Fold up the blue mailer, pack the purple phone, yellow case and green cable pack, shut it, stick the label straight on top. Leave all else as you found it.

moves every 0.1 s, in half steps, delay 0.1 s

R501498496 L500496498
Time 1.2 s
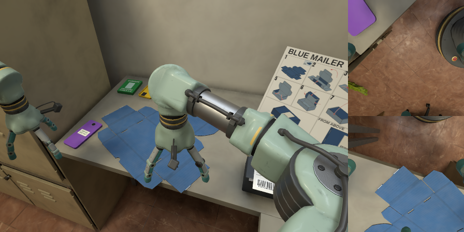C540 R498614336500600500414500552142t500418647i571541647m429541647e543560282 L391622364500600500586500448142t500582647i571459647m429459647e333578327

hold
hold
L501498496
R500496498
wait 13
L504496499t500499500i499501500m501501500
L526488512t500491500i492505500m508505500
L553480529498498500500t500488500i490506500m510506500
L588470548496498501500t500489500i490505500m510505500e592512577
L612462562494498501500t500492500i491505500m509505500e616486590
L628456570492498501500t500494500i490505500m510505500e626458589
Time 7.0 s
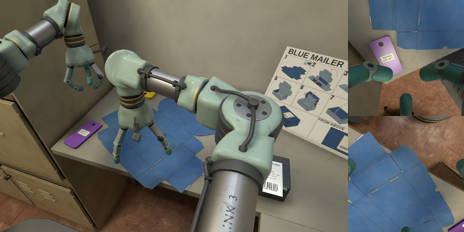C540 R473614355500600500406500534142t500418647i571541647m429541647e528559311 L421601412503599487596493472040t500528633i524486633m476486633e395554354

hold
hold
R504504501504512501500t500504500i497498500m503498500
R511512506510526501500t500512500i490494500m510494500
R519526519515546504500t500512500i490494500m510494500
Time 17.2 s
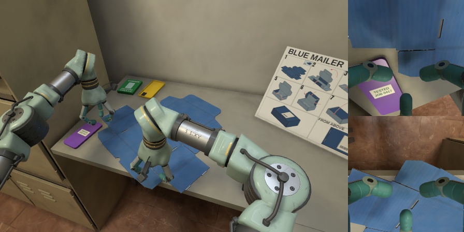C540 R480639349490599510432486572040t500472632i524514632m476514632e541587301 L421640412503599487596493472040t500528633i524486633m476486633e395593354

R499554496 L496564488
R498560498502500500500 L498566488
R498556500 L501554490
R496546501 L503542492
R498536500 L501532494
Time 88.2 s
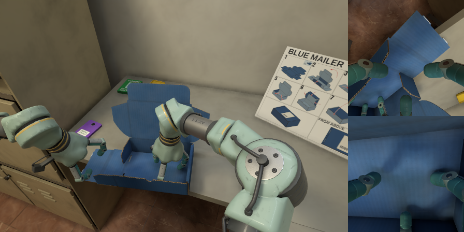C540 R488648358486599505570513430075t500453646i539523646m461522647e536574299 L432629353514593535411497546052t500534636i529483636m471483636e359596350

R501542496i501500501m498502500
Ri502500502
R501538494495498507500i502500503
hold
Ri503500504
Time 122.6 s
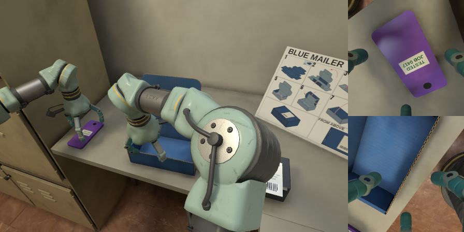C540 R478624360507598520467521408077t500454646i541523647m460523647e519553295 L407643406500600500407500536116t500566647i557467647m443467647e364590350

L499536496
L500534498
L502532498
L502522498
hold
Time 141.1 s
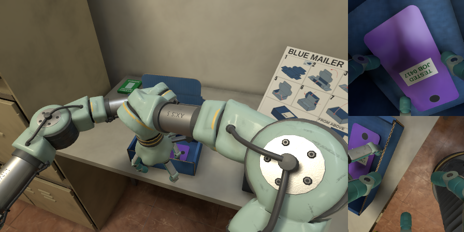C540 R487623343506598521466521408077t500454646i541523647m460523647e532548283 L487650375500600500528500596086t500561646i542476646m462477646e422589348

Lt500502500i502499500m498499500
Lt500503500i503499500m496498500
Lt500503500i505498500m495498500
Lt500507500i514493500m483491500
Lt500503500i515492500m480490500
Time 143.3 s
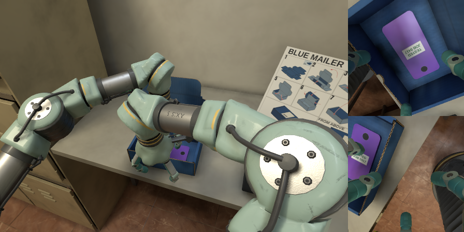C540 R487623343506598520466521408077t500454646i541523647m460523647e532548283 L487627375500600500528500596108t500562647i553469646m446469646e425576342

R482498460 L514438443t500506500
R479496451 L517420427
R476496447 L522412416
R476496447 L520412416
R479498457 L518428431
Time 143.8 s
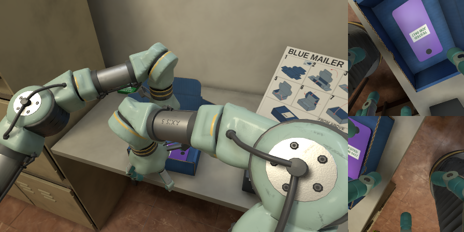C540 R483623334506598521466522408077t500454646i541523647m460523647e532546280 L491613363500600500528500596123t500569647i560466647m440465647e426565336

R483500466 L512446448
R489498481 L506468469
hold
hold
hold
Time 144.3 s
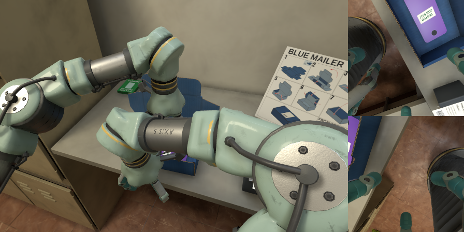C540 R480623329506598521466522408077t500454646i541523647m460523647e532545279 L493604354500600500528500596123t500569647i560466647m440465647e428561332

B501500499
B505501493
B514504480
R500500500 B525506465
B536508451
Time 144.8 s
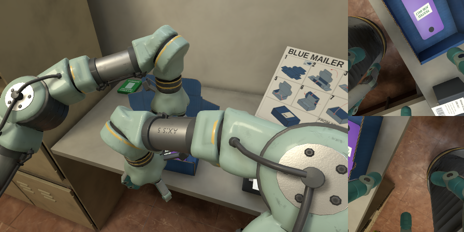C540 R485622331508598521462522410077t500454646i541523647m460523647e534545279 L499604356500600500533500595123t500569647i560465647m440465647e433561338

L501502506 B544509440
B550510430
B554511425
B555511423
B554510425
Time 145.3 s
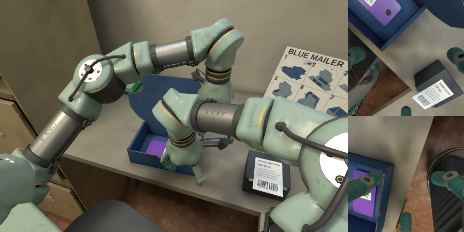C540 R509623342511598518443521420077t500454646i541523647m460523647e544545280 L528604363500600500552500585123t500569647i560465647m440465647e456561356

B551510429
B546509436
B538508447
B528506460
B518505475
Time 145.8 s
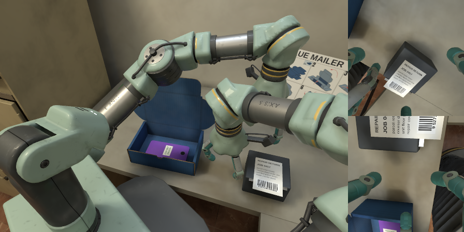C540 R537623346515598515426521436077t500454646i541523647m460523647e558545277 L561604363500600500571500571123t500569647i560465647m440465647e492560374

hold
hold
hold
hold
hold
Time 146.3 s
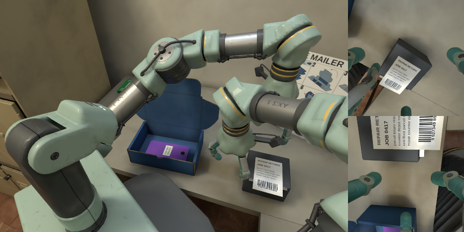C540 R539623346516598515425522437077t500454646i541523647m460523647e559545277 L562604362500600500572500569123t500569647i560465647m440465647e495560375

hold
hold
hold
hold
hold
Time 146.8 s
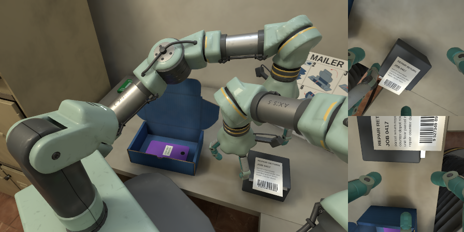C540 R539623346516598515425521437077t500454646i541523647m460523647e559545277 L563604362500600500572500569123t500569647i560465647m440465647e495561375

hold
L489470510500492500500
L479438519500482500500
L466396533500470500500
L456372545500462500500
L448364558500456500500
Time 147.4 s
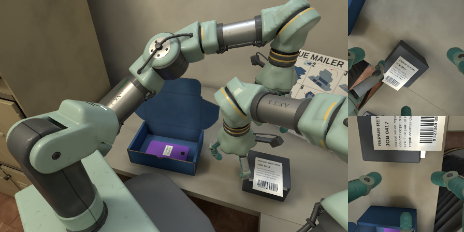C540 R539623346516598515425521437077t500454646i541523647m460523647e559545277 L559591367500600500562500579123t500569647i560465647m440465647e492554371

L438372570500452500500
L424400586500450498500
L410428600502450498500
L400462616500452500500
L393484623500454502500
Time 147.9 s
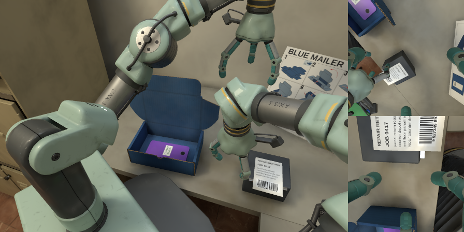C540 R539623346516598515425521437077t500454646i541523647m460523647e559545277 L544571386501600500530500595123t500569647i560465647m440465646e483545371

L393496625500456502500
L395500623500456500500
L396504620500456500500
L396514620500454500500
L400530618500456500500
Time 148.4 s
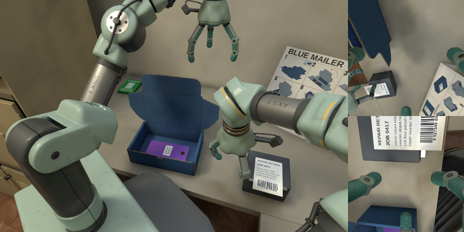C540 R539623346516598515425521437077t500454646i541523647m460523647e559545277 L522571412500600500498500600123t500569647i560465647m440465646e464544389

L405546611500456500500
L414568604502456502500
L421582595502458502500e425560582
L428594589500458502500
L430598587500460500500
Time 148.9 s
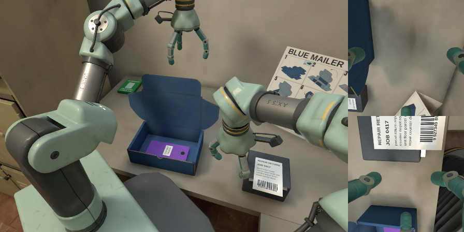C540 R539623346516598515425521437077t500454646i541523647m460523647e559545277 L506583433500600500470500595123t500569647i560465647m440465646e449550402

L430600587500458500500
L430600585502460500500
L430598585502458500500
L430600585500460500500
L430600587500458500500
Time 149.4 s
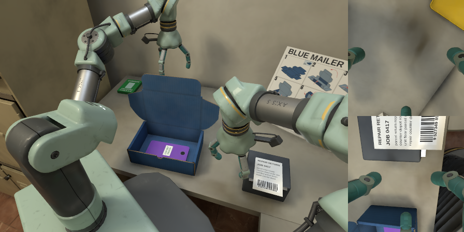C540 R539623346516598515425521437077t500454646i541523647m460523647e559545277 L490607454500600500440500580123t500569647i560465647m440465646e433568417

L430600587500460500500
L430598587502460500500
L430598587502460500500
L430596587502460500500
L431594583500460500500
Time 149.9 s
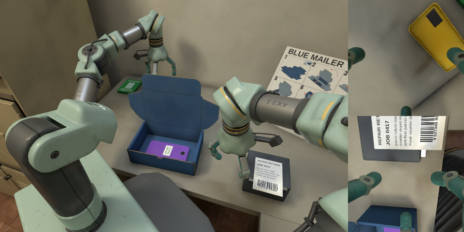C540 R539623346516598515425521437077t500454646i541523647m460523647e559545277 L475628473500600500419500559123t500569647i560465647m440465646e427582423

L442580571500466500500
L454562555502474500500
L472536532502484502500
hold
hold
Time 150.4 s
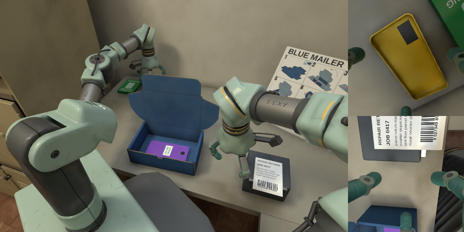C540 R539623346516598515425521437077t500454646i541523647m460523647e559545277 L466641485500600499410500544123t500569647i560465647m440465646e429590425

hold
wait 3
L501494494
L503494493
hold
hold
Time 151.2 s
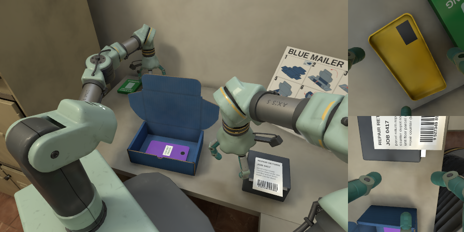C540 R539623346516598515425521437077t500454646i541523647m460523647e559545277 L467641484500600500410500544123t500569647i560465647m440465646e429589425

hold
hold
L506510497500498498500
L510524499
L510536501
L506538499500498500500
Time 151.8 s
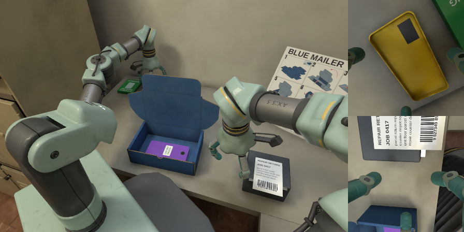C540 R539623346516598515425521437077t500454646i541523647m460523647e559545277 L468643485500600500410501543123t500569647i560465647m440465646e430591425

L502536498
L499532496
L499520496
hold
hold
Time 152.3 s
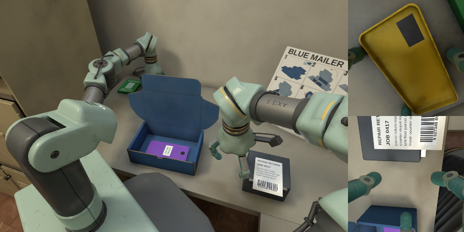C540 R539623346516598515425521437077t500454646i541523647m460523647e559545277 L468650485500600499409500542123t500569647i560465647m440465646e429595426

Lt500494500i496502500m504502500
Lt500493500i495503500m505502500
Lm505503500
Lt500497500i495503500m505503500
Li495503500m506503500
Lt500498500i494503500
Lt500497500i494503501m506503501
Lt500496500i494503501m506504501
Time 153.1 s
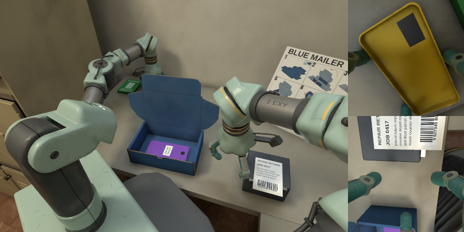C540 R539623346516598515425521437077t500454646i541523647m460523647e559545277 L469650485500600500409501542108t500563646i553470646m447469646e429595426

Li494503501
Lt500501500m505503500
Li499500500m505503500
Lm505503500
Lt500497500i498501500m502501500
Lt500491501i491505501m509505501
Lt500486501i484510500m516509500
Lt500484500i480512499m520512499
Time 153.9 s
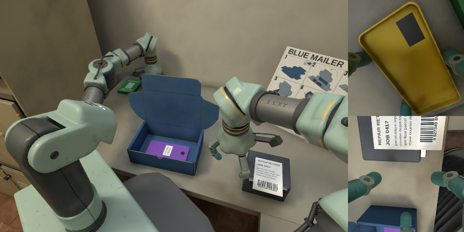C540 R539623346516598515425521437077t500454646i541523647m460523647e559545277 L469650485501600499409501542101t500561647i550470647m452471646e429595426

Lt500484500m516512499
Lt500480499i488512498m511513498
Lt500481499i494512499m507513498
L497494496i495512499m506514498
L497484496
L499466496i496514499m505516499
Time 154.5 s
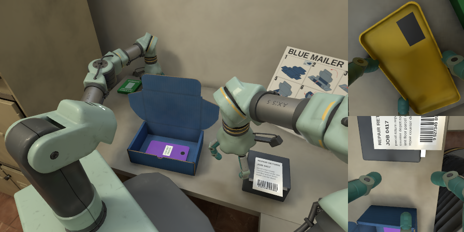C540 R539623346516598515425521437077t500454646i541523647m460523647e559545277 L469650485501600499409501542088t500561646i539473646m461473646e429595426

L499450496i490510498m511511498
L501438496
L499436496
L499452496
hold
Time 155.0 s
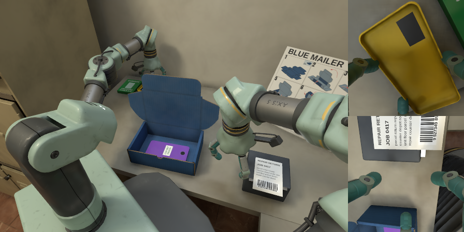C540 R539623346516598515425521437077t500454646i541523647m460523647e559545277 L469640485500600500409501542087t500561646i538472646m462472646e432589425

L499488496
hold
hold
hold
R497498496 L503474477502506500500
R497498494498500502500 L508450458502514500500i491512499m510513498
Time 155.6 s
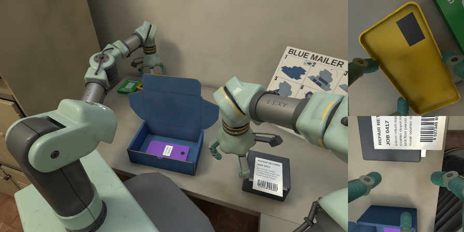C540 R539623346516598515425521437077t500454646i541523647m460523647e559545277 L469638485500600499409500542087t500561646i538472646m462472646e432588424

R495498495 L512416433500524500500
R495496493498500502500 L516394417500530500500
R495498495498500502500 L519380406500534500500
R495498493498500502500 L520374402500536502500
R493498495496500503500 L518374402498536502500
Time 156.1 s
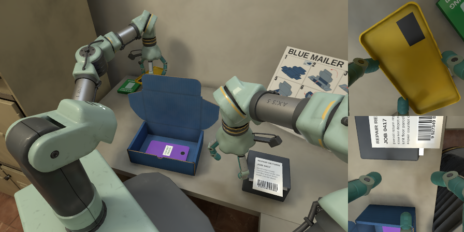C540 R538623346515598513425520437077t500454646i541523647m460523647e559545277 L471622473501600500417500556087t500561646i538473647m462473646e424579422

R493498493496500503500 L520372402498536500500
R493498493497500505500 L520372402498536500500
R493498493497500505500 L518372402500536500500
R493498493497500505500 L520372400500536500500
R493498493497500505500 L519376398500536500500
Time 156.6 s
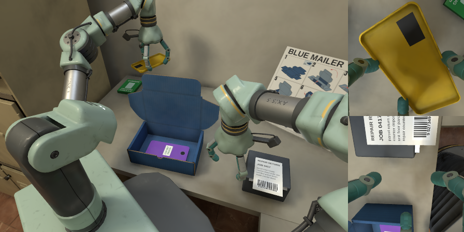C540 R536623345512599511424516437077t500454646i541523647m460523647e559546277 L476594451500600500437500578087t500561646i538473647m462473646e422559412

R491498493497500505500 L520386392498538500500
R491498491497500505500 L523400381498538500500
R489498492495500505500 L527422367498540500500i490511498m510512498
R489498492495500505500 L531446356500540500500
R491496493495500505500 L532470348500538500500
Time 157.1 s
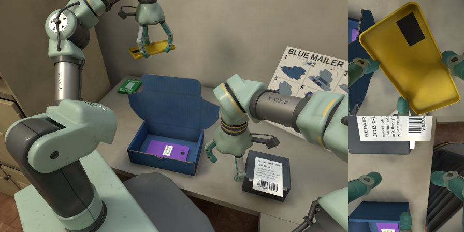C540 R535623344509599508424512436077t500454646i541523647m460523647e559546278 L480574430500600500458500591087t500561646i538473647m462472646e423547402

R491496493497500505500 L534486345500536502500
R491498491497500505500 L533494343500536500500
R491498491497500505500 L533498343500536500500
R493498491497500505500 L533500343498538500500
R493498493497500505500 L534504345498538500500
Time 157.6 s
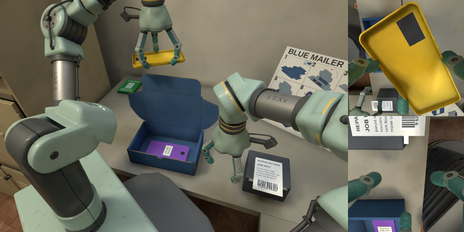C540 R533623343505600505424507436077t500454646i541523647m460523647e560546278 L487570398500600501485499599087t500561646i538472647m462472646e425543399

R493498493497500505500 L531528354498542500500
R493498495 L527556369498544500500
R493498495496500503500 L518596404498544500500
R493498495 L510626442498542498500e560582564
R493498495496500503500 L500646474498540498500
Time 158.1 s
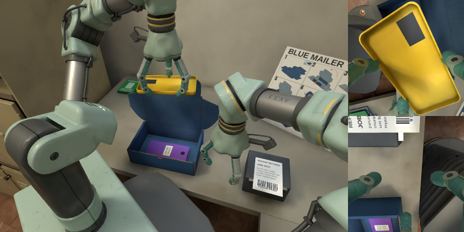C540 R531623341502600502423503436077t500454646i541523647m460523647e560547279 L493581368499600502518499598087t500561646i538472647m462472646e440549404

L497654490496538499500
R495498497498500502500 L493654497498538500500
R495498495498500502500 L494648499498536500500
L496624499498530500500
R495498495498500502500 L496594499498522500500
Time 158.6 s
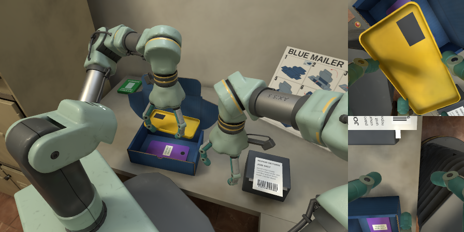C540 R530623341501600500423501436077t500454646i541523647m460523647e560547279 L493613367500600501544500590087t500561646i538472647m462472646e446569416

L498556498
L498526498500506500500
hold
hold
hold
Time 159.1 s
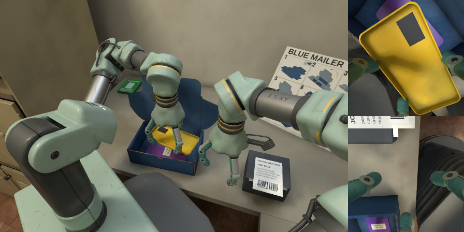C540 R530623341500600500423500436077t500454646i541523647m460523647e560547279 L492623367499600500551500586087t500561646i538472647m462472646e447574418

hold
hold
L500498498
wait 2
B498499505
B494498518
B487495536
L495496497 B481493553
B477491562
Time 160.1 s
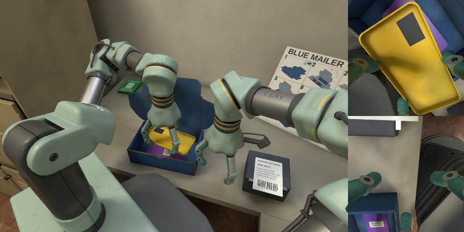C540 R526623342500600499427499432077t500454646i541523647m460523647e559547282 L488623367499600500547501588087t500561646i538472647m462472646e439574415

L497496496502500498500 B477491564
B480492557
B485494544
B492497524
hold
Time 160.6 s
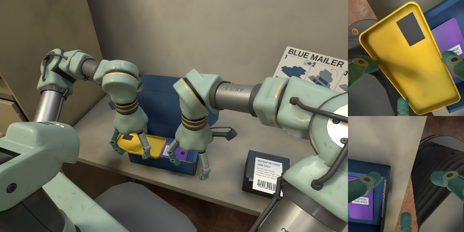C540 R508623345500600500442500418077t500454646i541523647m460523647e553547294 L465623361500600500527500596087t500561646i538472647m462472646e407574398

R502498500
hold
hold
L502496498
R499498496 L524500513
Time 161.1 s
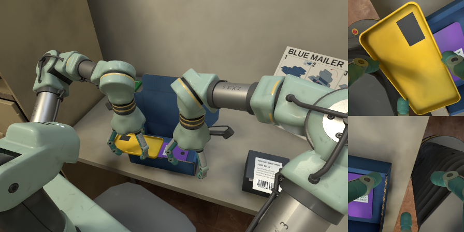C540 R508623345500600499443500418077t500454646i541523647m460523647e553547294 L465623361500600500527500596087t500561646i538472647m462472646e407574398

L551506531
L585512552
L602514564
L598512560
L580510549
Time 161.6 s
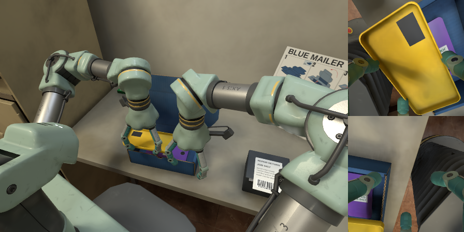C540 R508623345500600500443500418077t500454646i541523647m460523647e553547294 L476625368500600500527500596087t500561646i538472647m462472646e414575398

L547504529
L522500513
hold
hold
hold
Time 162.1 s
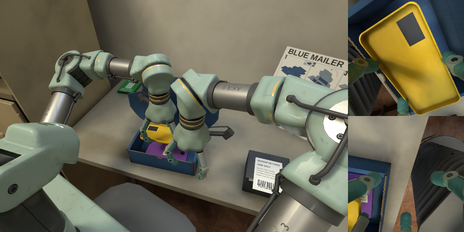C540 R508623345500600500443500418077t500454646i541523647m460523647e553547294 L487626375500600500527500596087t500561646i538472647m462472646e421575398

L499524496
L497550496500502500500
L497576496
L498582498
L498574498
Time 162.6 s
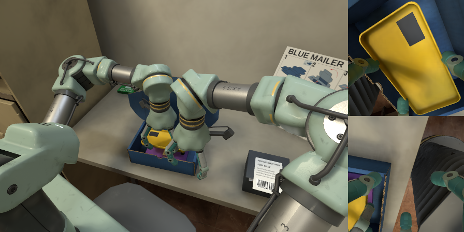C540 R508623345500600500443500418077t500454646i541523647m460523647e553547294 L487637375500600500528500596087t500561646i538472647m462472646e422582400

L498560498
L500544498
L500532498t500486500i493508499m508508499
L500520498t500495500i498503500m503503500
Lt500501500i501500500m499500500
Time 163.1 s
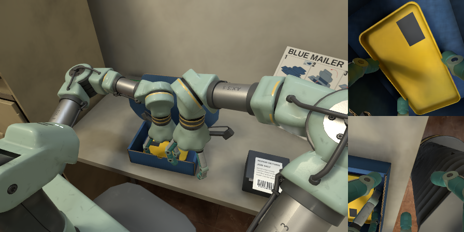C540 R508623345500600500443500418077t500454646i541523647m460523647e553547294 L487647375500600500528500596088t500561646i538472647m462472646e422588402

Lt500502500i502499500m498499500
Lt500503500i503499500m497499500
Lt500503500i504498500m496498500
Lt500509500i516494500m484494500
Lt500506500i515495500m484496500
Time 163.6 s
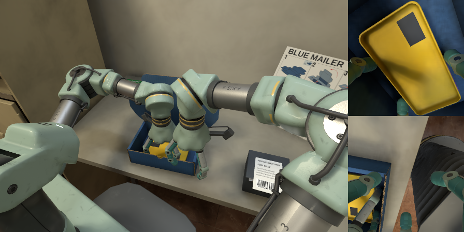C540 R508623345500600500443500418077t500454646i541523647m460523647e553547294 L487647375500600500528500596102t500568646i545469647m456469647e422589402

Lt500500501i511498500
Lt500495501m495500500
Lt500495500i502501500
hold
L500494498m500501500
L500478498
L500456498
